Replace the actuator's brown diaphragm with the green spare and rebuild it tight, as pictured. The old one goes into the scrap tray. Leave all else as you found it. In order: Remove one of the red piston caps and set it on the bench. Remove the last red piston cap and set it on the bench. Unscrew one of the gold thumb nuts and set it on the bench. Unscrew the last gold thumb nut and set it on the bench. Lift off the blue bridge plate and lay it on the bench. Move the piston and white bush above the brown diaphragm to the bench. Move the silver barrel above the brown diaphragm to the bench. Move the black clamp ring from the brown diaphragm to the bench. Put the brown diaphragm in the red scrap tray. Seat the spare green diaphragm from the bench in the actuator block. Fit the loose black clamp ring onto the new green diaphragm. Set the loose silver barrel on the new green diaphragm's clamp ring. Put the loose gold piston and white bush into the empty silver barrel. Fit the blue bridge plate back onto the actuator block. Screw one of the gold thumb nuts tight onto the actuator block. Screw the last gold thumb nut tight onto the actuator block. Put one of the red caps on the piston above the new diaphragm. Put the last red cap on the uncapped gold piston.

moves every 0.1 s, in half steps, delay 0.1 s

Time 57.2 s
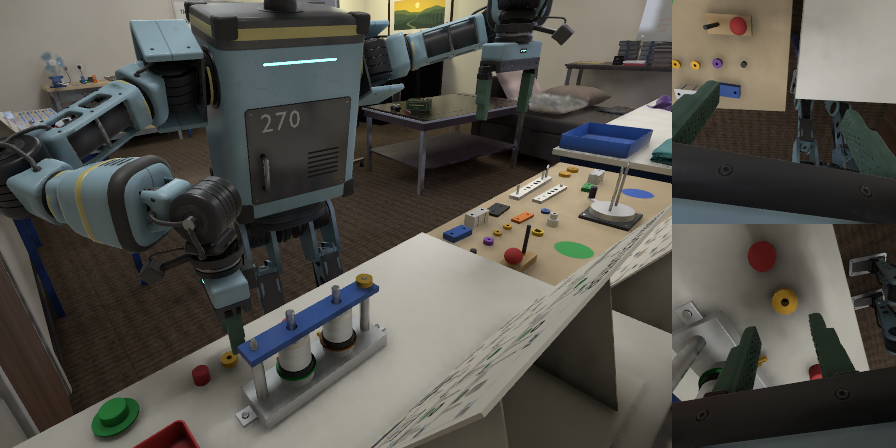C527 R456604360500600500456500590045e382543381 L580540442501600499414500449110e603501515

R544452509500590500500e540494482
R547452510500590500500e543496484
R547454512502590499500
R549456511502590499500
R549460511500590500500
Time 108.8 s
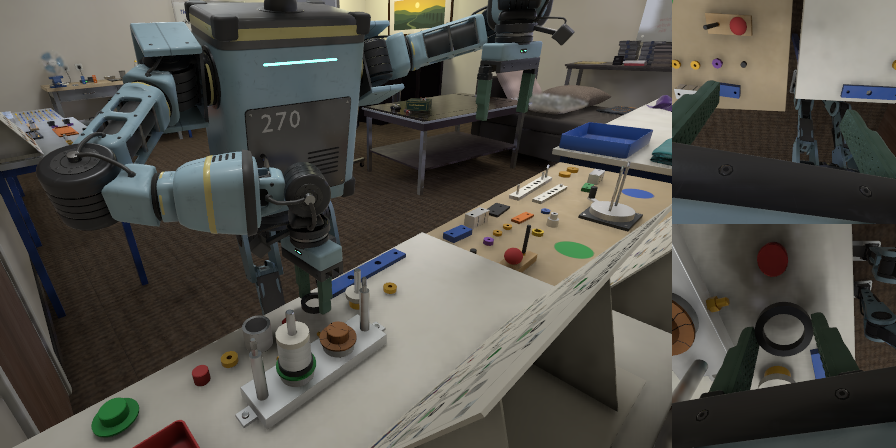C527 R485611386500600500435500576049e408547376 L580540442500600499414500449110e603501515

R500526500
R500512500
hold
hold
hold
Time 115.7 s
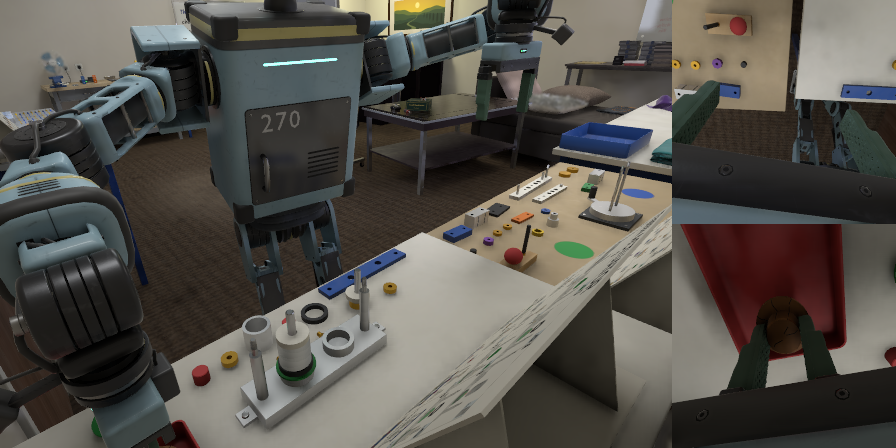C527 R446602310500600500433500574028e403536373 L580540442501600499414500449110e603501515

R499538498
R500526500
R501520502
R500510500
hold
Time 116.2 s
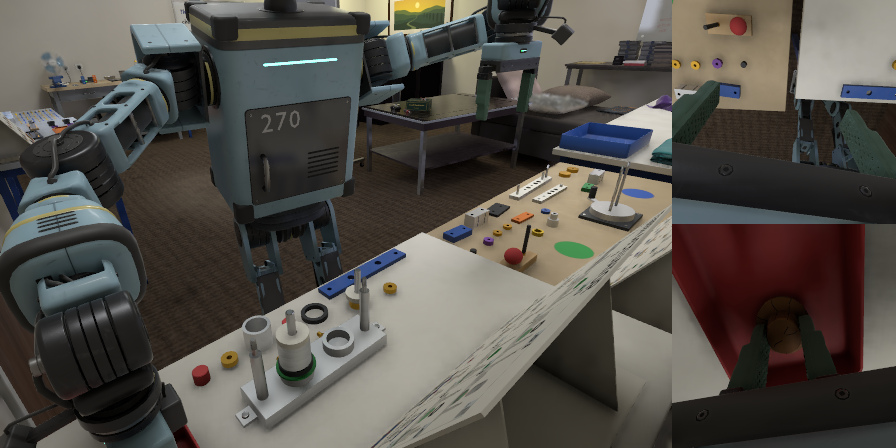C527 R446613309500600500433500574028e407541374 L580540443501600499414500449110e603501515

hold
R500502500502500499528
R500500500
hold
hold
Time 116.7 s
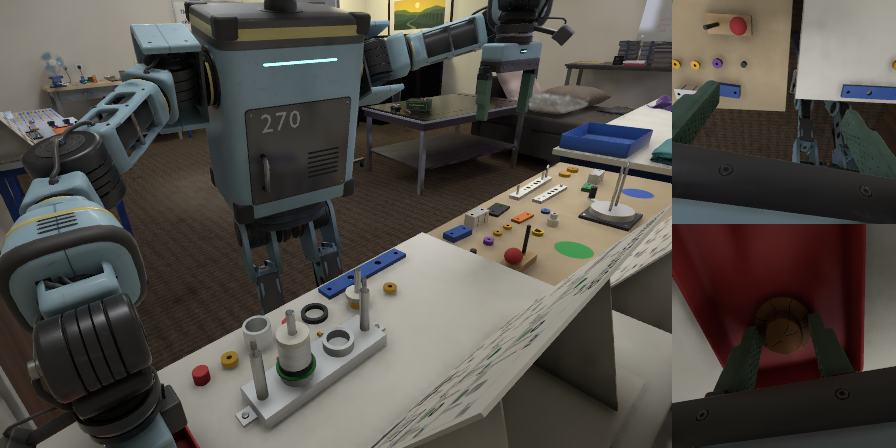C527 R446613309500600501433500574051e408541374 L580541442501600499414500449110e603501515

hold
hold
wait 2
R500484500
R498468501
R495460504
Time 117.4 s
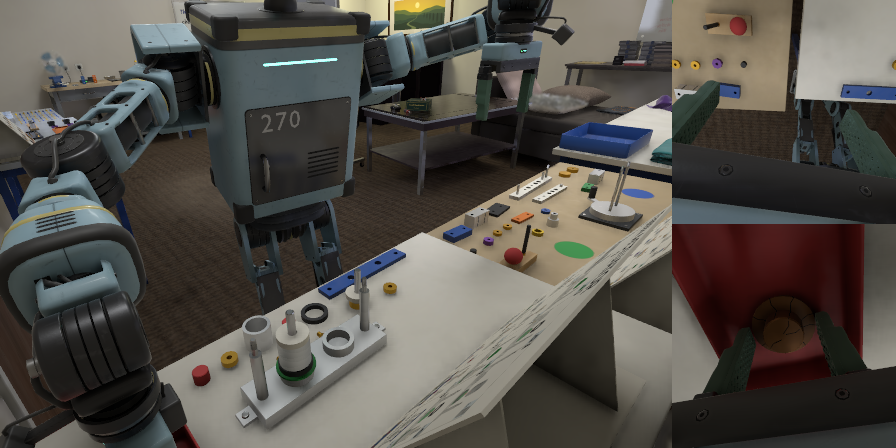C527 R446612309500600501433500574056e407541374 L580540442501600499414500449110e603501515

R488466513
R472478528e436484505
R454492543e415486513
R436500561500502500500
R423498572
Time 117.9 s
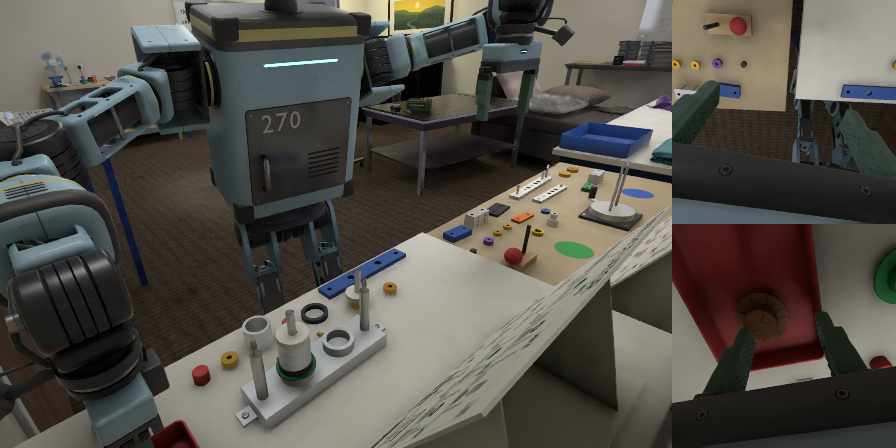C527 R440605315500600500433500574056e393537375 L580541442500600500414500449110e603501515

R420502577
R426502571
R447502552
R465502533502502499500
R484502515
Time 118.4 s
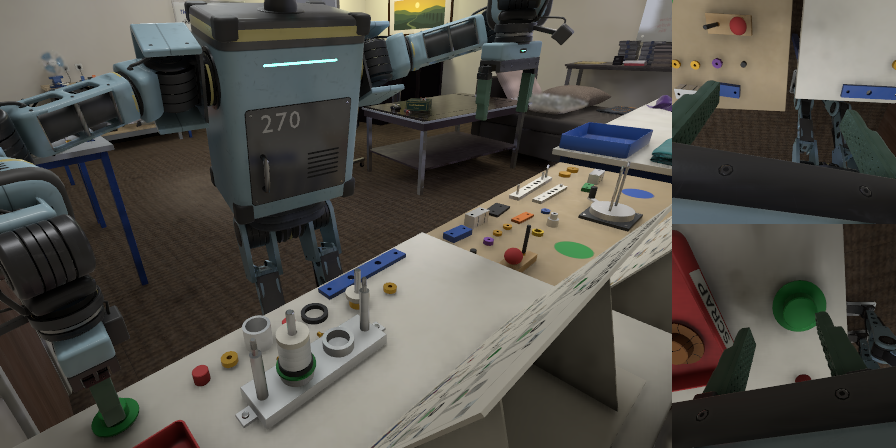C527 R421605333500600499434500575056e367533386 L580540443501600499414500449110e603501515

R495500504
hold
hold
R501510502
R501522502
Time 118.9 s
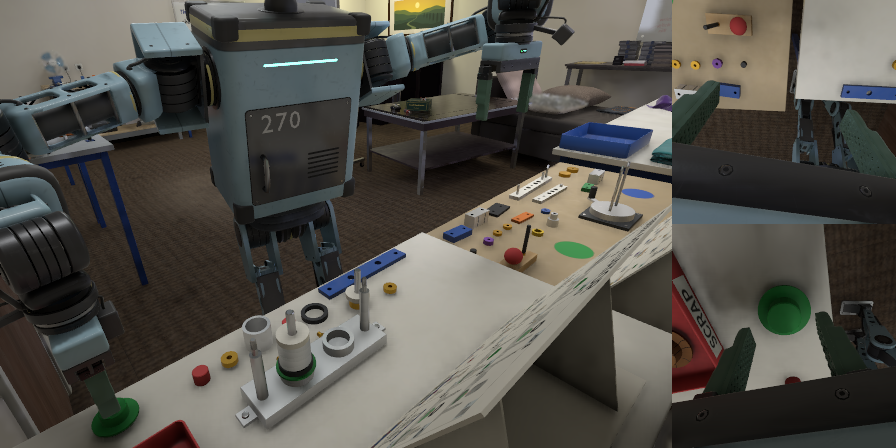C527 R419605335500600500435500576056e365533388 L580540442501600499414500449110e603501515

R502534499
R502536499
R500530500
R500520500
R500510500
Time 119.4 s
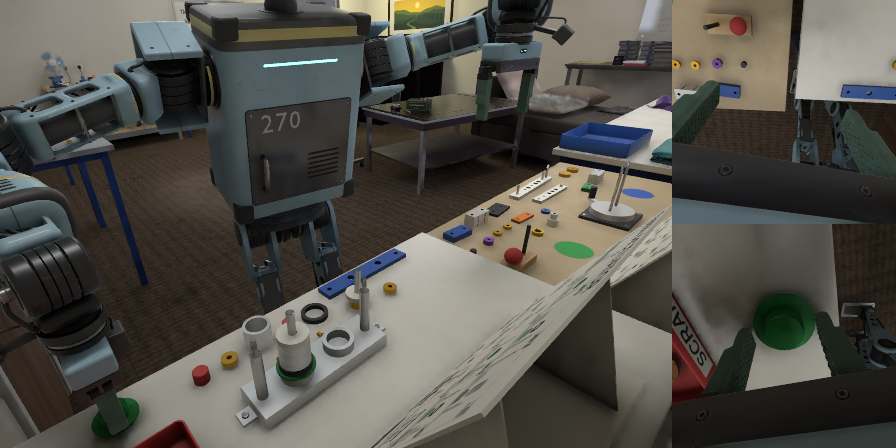C527 R420613335500600500435500576056e366535387 L580540442501600499414500449110e603501515

hold
hold
R500500500500500500466
hold
hold
hold
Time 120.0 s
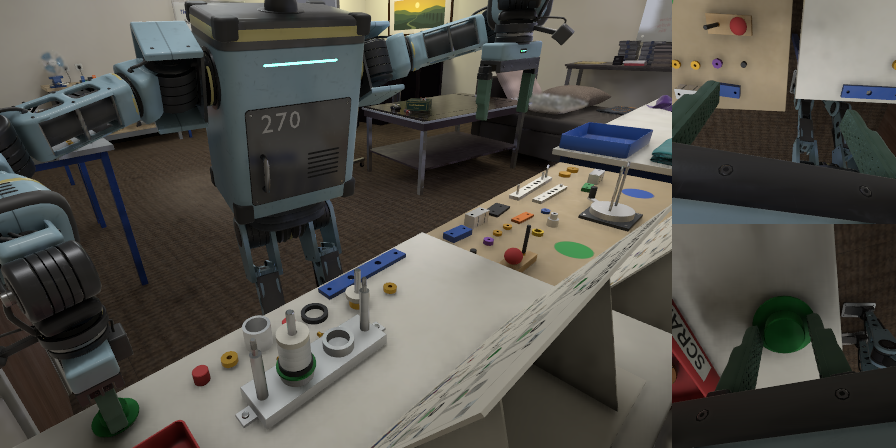C527 R420614335500600500435500576042e367536387 L580540442501600499414500449110e603501515

hold
hold
hold
R500486500500500500492
R503470501
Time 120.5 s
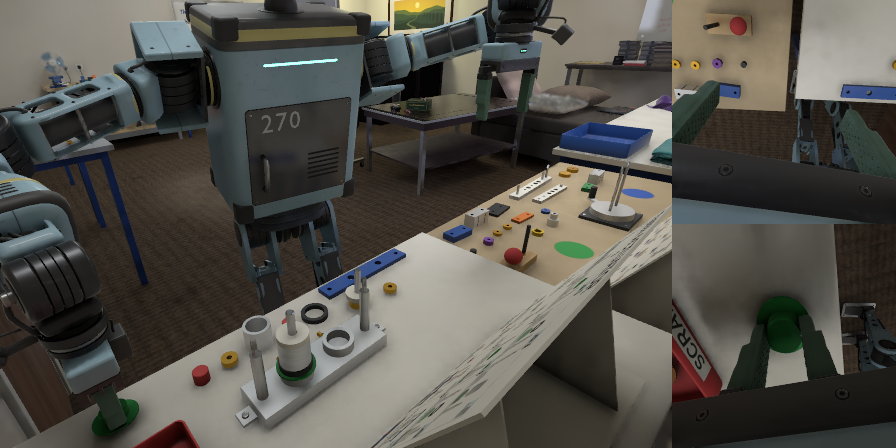C527 R420614335500600500434500576028e367536387 L580540442501600499414500449110e603501515

R515462505
R530462512e508486493
R557458519e518486487
R578450526
R592448533
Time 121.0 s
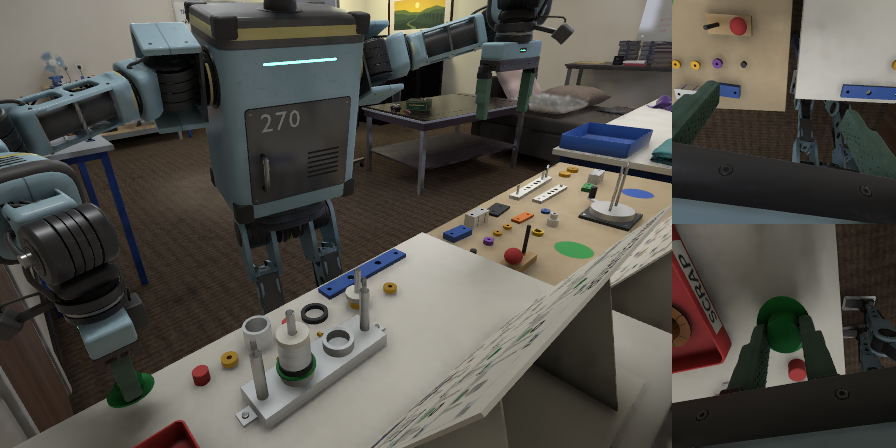C527 R429602338500600500435500576028e368533386 L580540443501600499414500449110e603500515

R595442535
R596440534
R596442532
R594444533
R596444534e572484470
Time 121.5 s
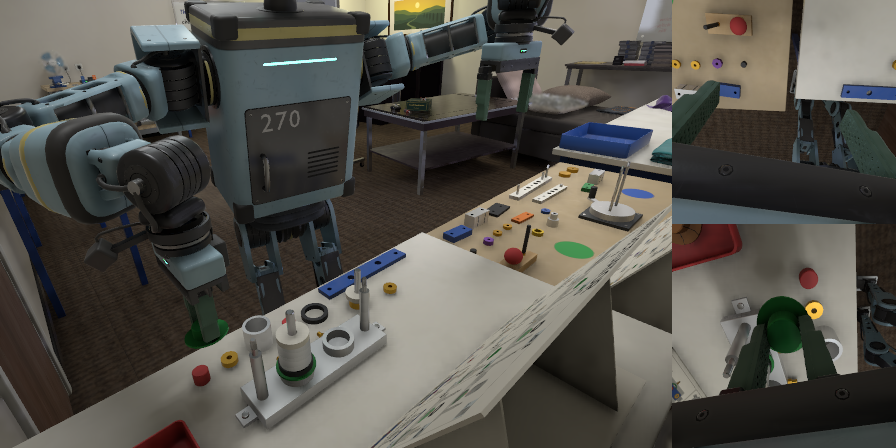C527 R455587348500600500435500576028e381532379 L580540442501600499414500449110e603500515

R599452535e580482474
R602466536e588490477
R603484535
R599508535
R588530529
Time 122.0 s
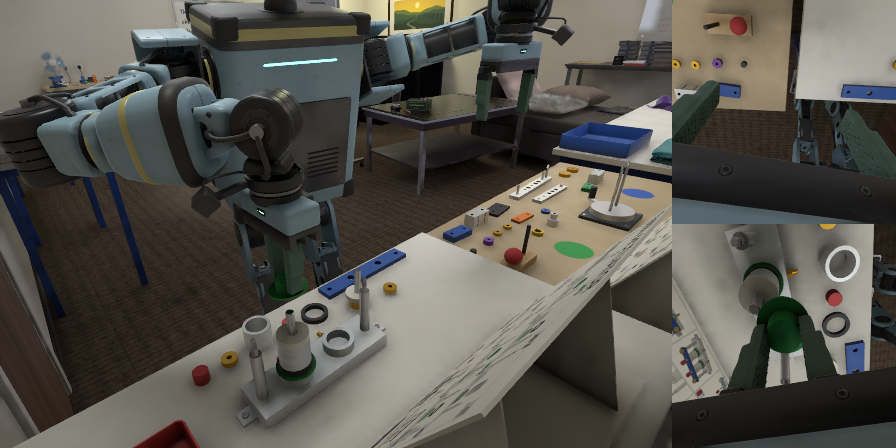C527 R482578357500600500435500576028e404529372 L580541443501600500414500449110e603501515

R569556525
R542576516
R520582507
R507566502
R500544500e503514503
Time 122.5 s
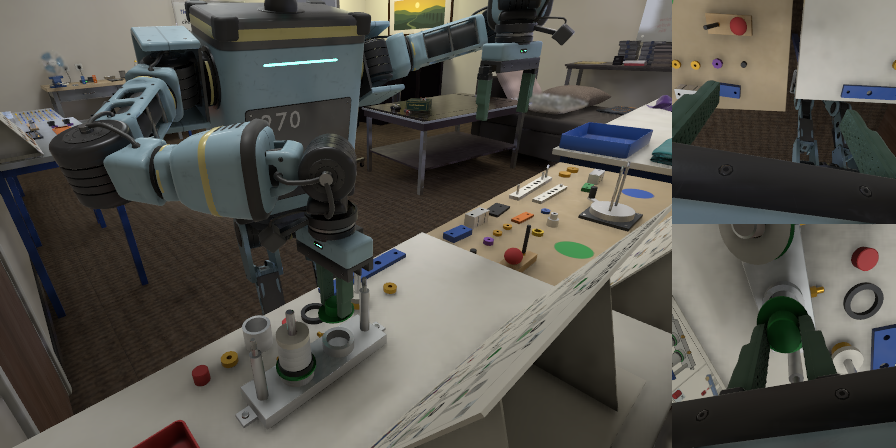C527 R495593362500600500435500576028e418538373 L580540442501600499414500449110e603501515

R500522500
hold
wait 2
R498502501
R500506500
R500508500
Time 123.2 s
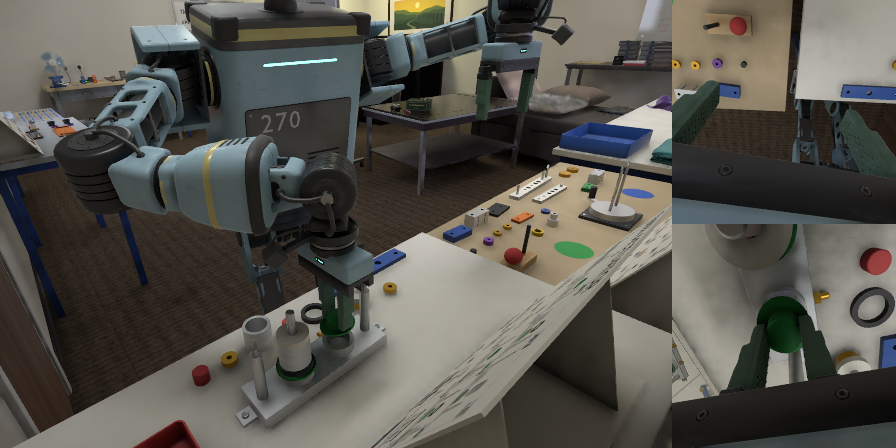C527 R495599362500600500435500576028e419540373 L580540442501600499414500449110e603501515

R500510500
R500510500
R500510500
R500510500
R500510500
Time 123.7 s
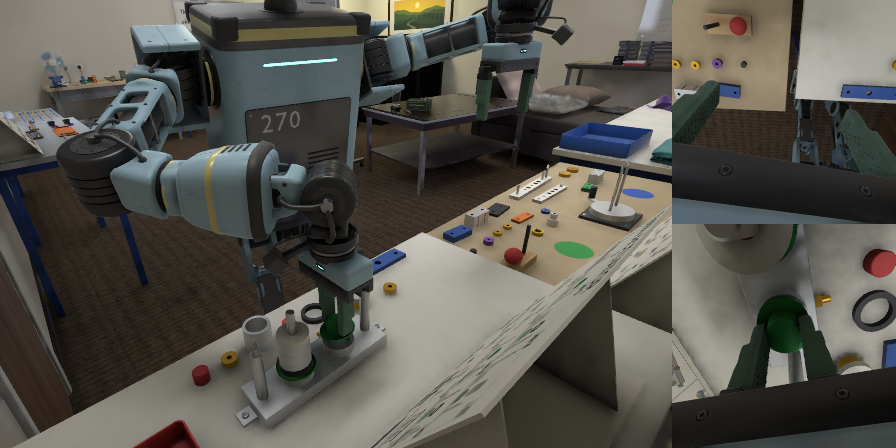C527 R495602362500600500435500576028e419541374 L580540442501600499414500449110e603501515

R500510500
R500510500
R500510500
R500510500
R500510500
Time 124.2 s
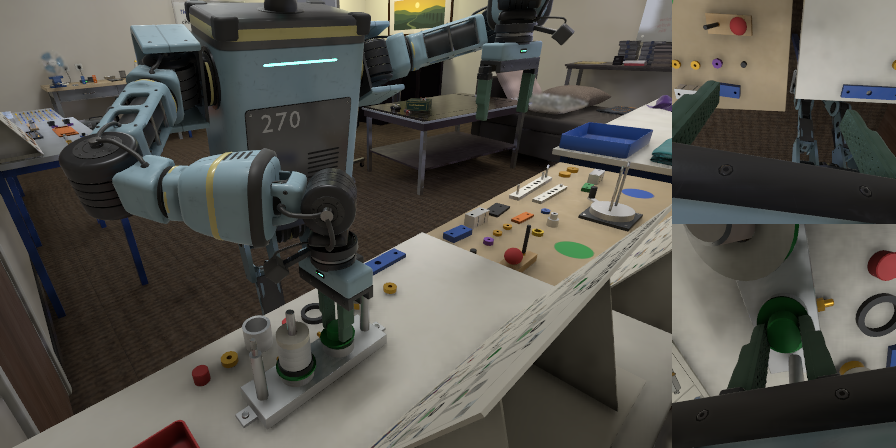C527 R495605362500600500435500576028e419542374 L580540442501600499414500449110e603501515

R500508500
R500506500
hold
hold
R500502500501500502528
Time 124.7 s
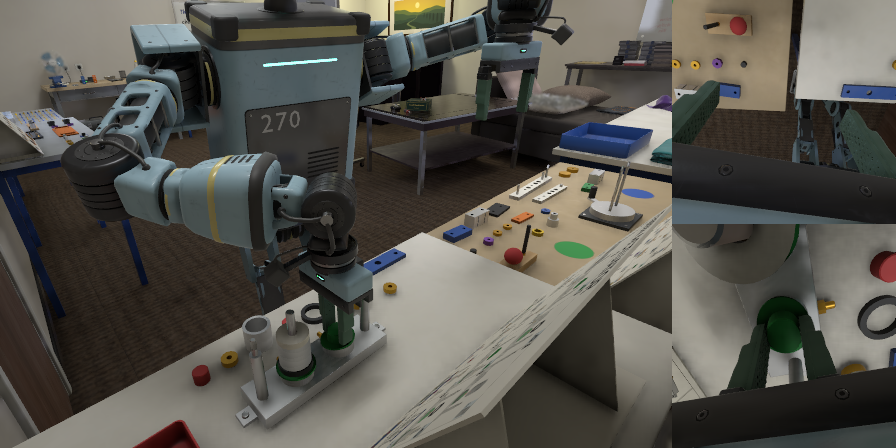C527 R495606362500600500435500576028e419543374 L580540443501600499414500449110e603501515

R500500500
hold
hold
R500498500
hold
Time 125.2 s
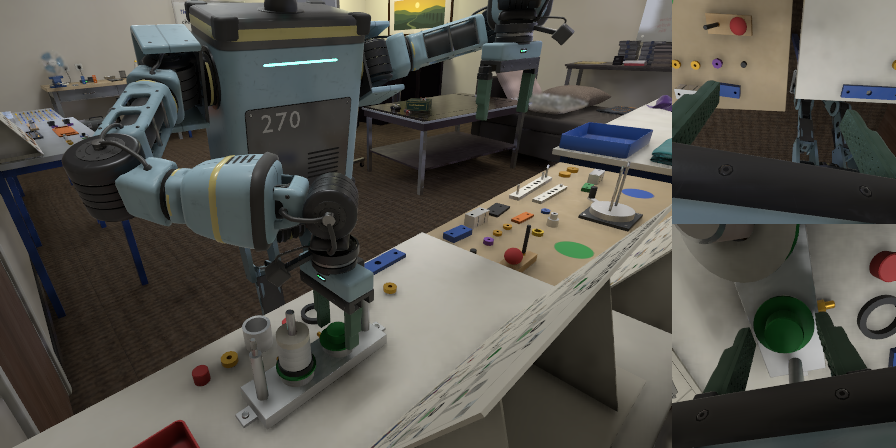C527 R495606362500600500435500576056e419543374 L580540443501600499414500449110e603501515

hold
hold
R501488502
R498474505500500500514
R491470516
R485474534
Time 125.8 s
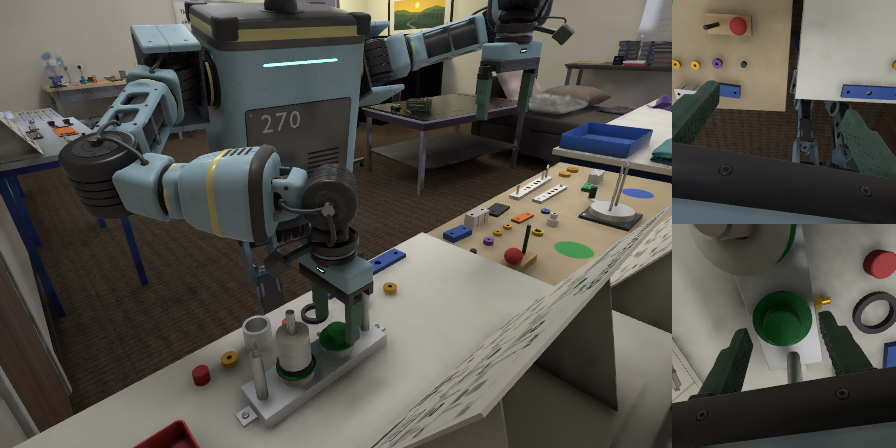C527 R495602363500600500435500576068e419542374 L580540442501600499414500449110e603501515

R475484557
R465498577
R463514583e465508503
R466524575
R478524553
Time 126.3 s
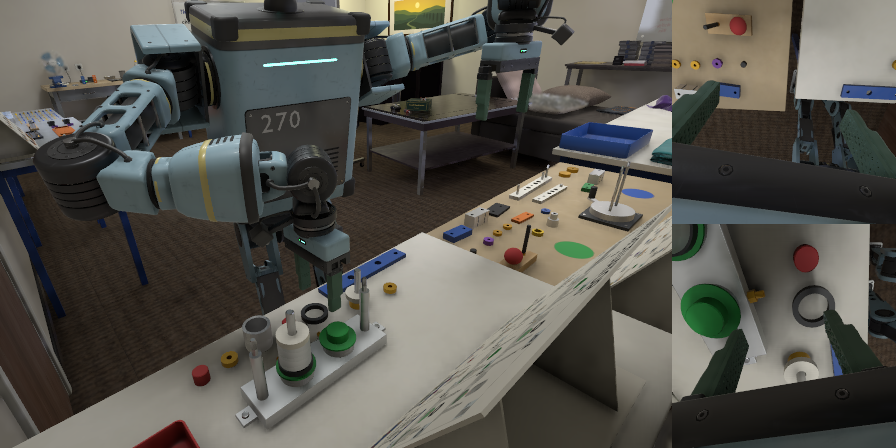C527 R487601381500600500435500576070e411542374 L580540443501600499414500449110e603501515

R485520534
hold
R497502503500498500500
R500500500
hold
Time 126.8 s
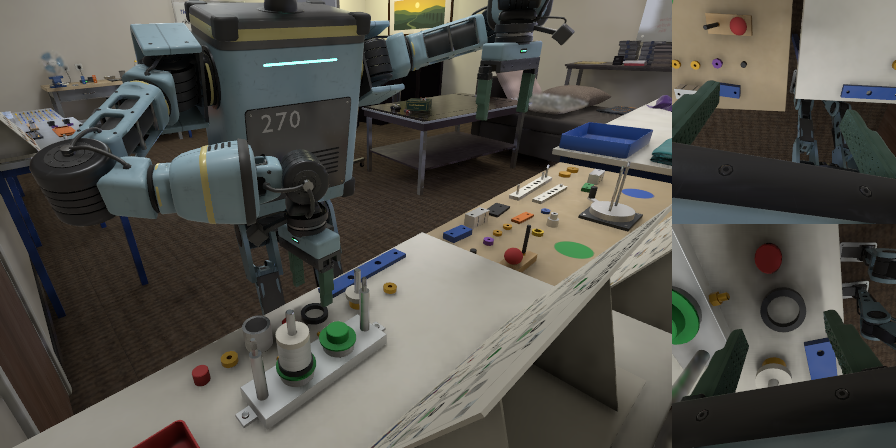C527 R484605387500600500434500575070e408544375 L580540442501600499414500449110e603501515

R500502500
R500512500
R500526500
R500540500
R500548500
R500540500
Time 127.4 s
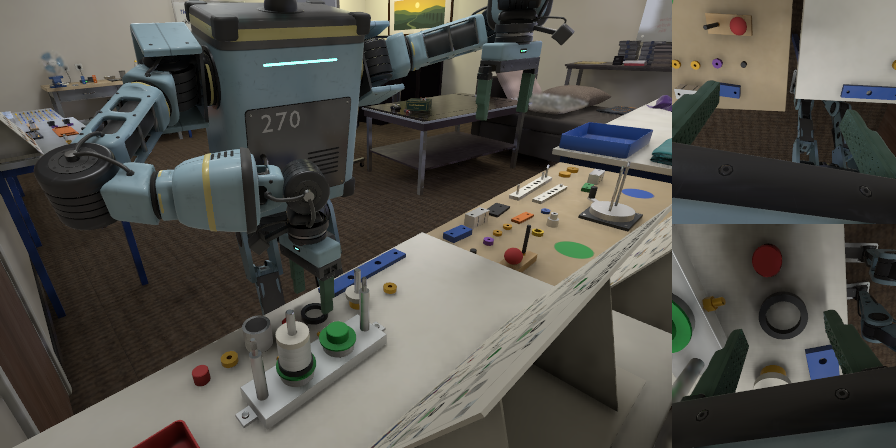C527 R484610387500600500434500575070e408547376 L580540442501600499414500449110e603501515

R500526500
R500512500
R500504500
hold
R500500500500500500460
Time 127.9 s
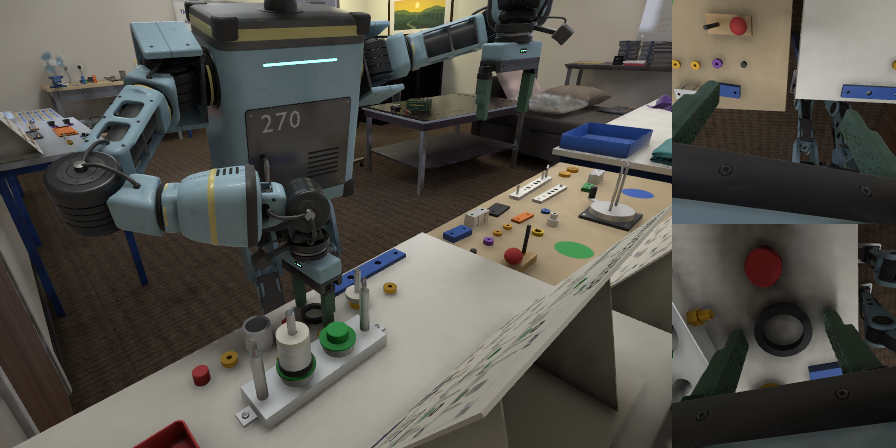C527 R484616387500600500434500575070e408550377 L580540442501600499414500449110e603501515

R500500500500500500460
R500500500500500500460
R500500500500500500460
R500500500500500500490
R500500500500500500490
R500500500500500500490
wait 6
R500484500
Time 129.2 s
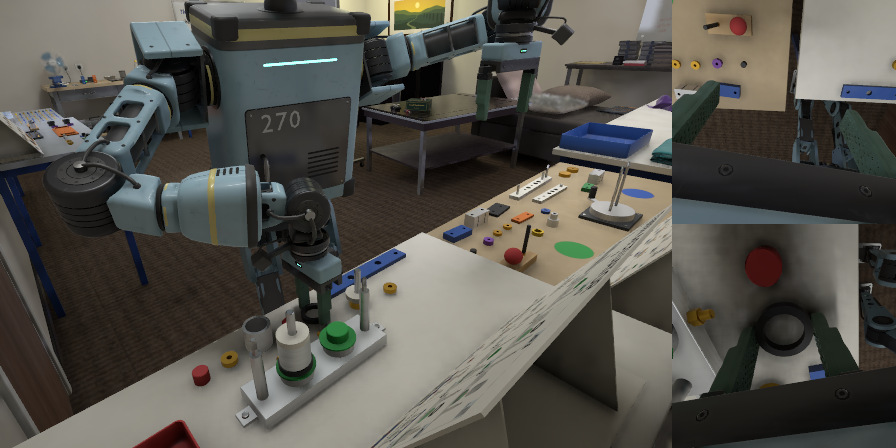C527 R484616387500600500434500575049e408550377 L580540442501600499414500449110e603501515

R501466497
R507448485
R514440469
R524444450
R531452437e526466490
